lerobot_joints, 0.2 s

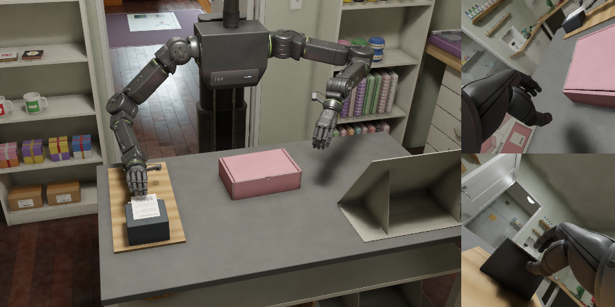R joints 9 51 -19 87 85 16 -33, 617 -406 90, 85 1 -53, 53 1 85, 28, tips 13 20 104, 18 60 105, 4 60 106, -11 60 102, -23 62 92. L joints 81 63 -84 110 78 -42 10, 547 192 164, 13 -12 -98, -76 62 -18, 44, tips 13 -11 104, 18 -67 105, 4 -67 105, -11 -68 102, -23 -70 92. Torso joints 752. Base. Camera 1842 -432 975, -83 20 -52, 23 97 1
{"right_j1.pos": 9.2, "right_j2.pos": 51.3, "right_j3.pos": -19.0, "right_j4.pos": 86.7, "right_j5.pos": 85.2, "right_j6.pos": 15.5, "right_j7.pos": -33.4, "right_grip.pos": 34, "right_thumb_x.pos": 12.9, "right_thumb_y.pos": 19.7, "right_thumb_z.pos": 104.4, "right_index_x.pos": 17.7, "right_index_y.pos": 59.7, "right_index_z.pos": 104.9, "right_middle_x.pos": 3.5, "right_middle_y.pos": 60.1, "right_middle_z.pos": 105.7, "right_ring_x.pos": -10.6, "right_ring_y.pos": 60.1, "right_ring_z.pos": 102.3, "right_little_x.pos": -23.0, "right_little_y.pos": 62.1, "right_little_z.pos": 91.7, "left_j1.pos": 80.5, "left_j2.pos": 63.5, "left_j3.pos": -83.9, "left_j4.pos": 109.6, "left_j5.pos": 78.4, "left_j6.pos": -42.2, "left_j7.pos": 9.6, "left_grip.pos": 54, "left_thumb_x.pos": 12.7, "left_thumb_y.pos": -10.9, "left_thumb_z.pos": 104.2, "left_index_x.pos": 18.0, "left_index_y.pos": -67.5, "left_index_z.pos": 105.5, "left_middle_x.pos": 3.5, "left_middle_y.pos": -67.3, "left_middle_z.pos": 105.2, "left_ring_x.pos": -10.7, "left_ring_y.pos": -68.1, "left_ring_z.pos": 102.3, "left_little_x.pos": -23.3, "left_little_y.pos": -69.7, "left_little_z.pos": 91.7, "t1.pos": 751.6, "forward.pos": 0.0, "left.pos": 0.0, "turn_left.pos": 0.0}

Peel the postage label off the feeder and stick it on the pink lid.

{"right_j1.pos": 9.7, "right_j2.pos": 51.2, "right_j3.pos": -19.2, "right_j4.pos": 86.3, "right_j5.pos": 84.9, "right_j6.pos": 15.3, "right_j7.pos": -33.3, "right_grip.pos": 34, "right_thumb_x.pos": 12.9, "right_thumb_y.pos": 20.1, "right_thumb_z.pos": 104.3, "right_index_x.pos": 17.7, "right_index_y.pos": 59.1, "right_index_z.pos": 105.0, "right_middle_x.pos": 3.6, "right_middle_y.pos": 60.4, "right_middle_z.pos": 105.7, "right_ring_x.pos": -10.6, "right_ring_y.pos": 60.6, "right_ring_z.pos": 102.4, "right_little_x.pos": -23.0, "right_little_y.pos": 62.5, "right_little_z.pos": 91.7, "left_j1.pos": 80.5, "left_j2.pos": 63.5, "left_j3.pos": -83.9, "left_j4.pos": 109.5, "left_j5.pos": 78.4, "left_j6.pos": -42.2, "left_j7.pos": 9.6, "left_grip.pos": 55, "left_thumb_x.pos": 13.3, "left_thumb_y.pos": -10.3, "left_thumb_z.pos": 104.4, "left_index_x.pos": 17.6, "left_index_y.pos": -67.3, "left_index_z.pos": 104.8, "left_middle_x.pos": 3.6, "left_middle_y.pos": -67.4, "left_middle_z.pos": 105.2, "left_ring_x.pos": -10.7, "left_ring_y.pos": -67.5, "left_ring_z.pos": 102.3, "left_little_x.pos": -23.2, "left_little_y.pos": -69.2, "left_little_z.pos": 91.6, "t1.pos": 751.6, "forward.pos": 0.0, "left.pos": -0.2, "turn_left.pos": 0.0}
